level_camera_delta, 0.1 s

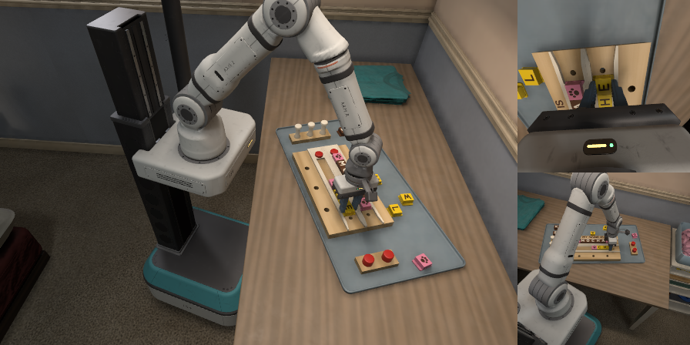R 266 777 624, 0 100 -1, -97 0 -24, 27. Base. Camera 826, 0 71 70, 100 -1 0

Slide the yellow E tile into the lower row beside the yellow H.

R499500507500500500512 B500500500
